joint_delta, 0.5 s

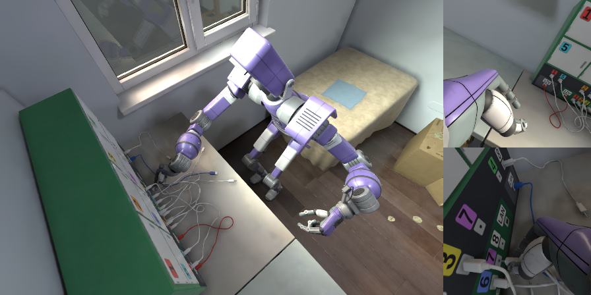R joints 86 18 -49 77 6 -92 155, 716 -165 47, 77 18 -61, -9 -92 -38, 1, tips 17 35 124, 16 58 125, 7 44 65, -10 42 58. L joints -4 36 66 126 95 -68 38, 359 402 163, 42 -73 -54, -86 -50 0, 12, tips 15 -27 124, 15 -66 126, 7 -43 74, -10 -40 66. Torso joints 344. Base. Camera 674 400 1006, -30 -45 -84, -76 64 -7

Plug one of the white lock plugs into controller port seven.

R505493501478499513496499t500506498i501493498m500500500r500500500 L500501499500499501501501t500500501i500500500m500500500r500501500 B500500500
